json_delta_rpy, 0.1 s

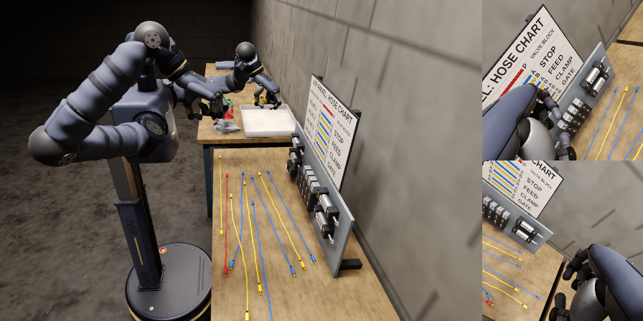R 287 -410 685, 0 0 -100, 100 0 0, 10, tips 18 29 106, 17 65 108, 6 43 74, -10 40 66, -22 39 59. L 500 -62 570, -4 0 -100, -91 42 3, 10, tips 18 -29 107, 17 -65 108, 6 -44 74, -10 -40 66, -21 -39 60. Base. Camera 320 -1067 989, 7 84 -54, 100 -7 1

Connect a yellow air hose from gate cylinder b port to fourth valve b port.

{"left": {"position": {"x": 7.8, "y": 6.6, "z": -16.5}, "rotation": {"roll": -0.6, "pitch": -0.8, "yaw": -1.6}}}
